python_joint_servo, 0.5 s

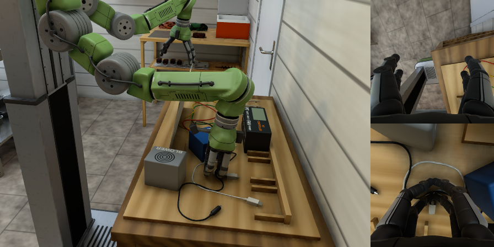R joints 7 8 34 54 131 130 28, 513 -256 30, -13 -2 -99, -13 99 0, 0, tips 18 -3 148, 18 7 148, -18 8 148, -18 -3 148. L joints 40 -42 86 68 108 148 -120, 300 443 167, -14 14 -98, 95 -25 -17, 126, tips 18 74 147, 18 -74 147, -18 -74 147, -18 74 147. Torso joints 825. Base. Camera 515 -992 535, -10 89 -44, 99 13 3
right.servo_j([0.118, 0.131, 0.600, 0.946, 2.285, 2.275, 0.496])
right.gripper.move(0.000)
right.move_thumb(0.018, -0.003, 0.148)
right.move_index(0.018, 0.007, 0.148)
right.move_middle(-0.018, 0.008, 0.148)
right.move_ring(-0.018, -0.003, 0.148)
left.servo_j([0.698, -0.725, 1.509, 1.179, 1.877, 2.591, -2.100])
left.gripper.move(0.126)
left.move_thumb(0.018, 0.074, 0.147)
left.move_index(0.018, -0.074, 0.147)
left.move_middle(-0.018, -0.074, 0.147)
left.move_ring(-0.018, 0.074, 0.147)
torso.move(0.825)
base.move(0.000, 0.000, 0.000)

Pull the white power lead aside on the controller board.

right.servo_j([0.117, 0.134, 0.595, 0.938, 2.281, 2.275, 0.496])
right.gripper.move(0.028)
right.move_thumb(0.018, -0.020, 0.146)
right.move_index(0.018, 0.025, 0.146)
right.move_middle(-0.018, 0.026, 0.147)
right.move_ring(-0.018, -0.026, 0.146)
left.servo_j([0.697, -0.727, 1.510, 1.179, 1.876, 2.592, -2.100])
base.move(0.000, 0.000, -0.001)
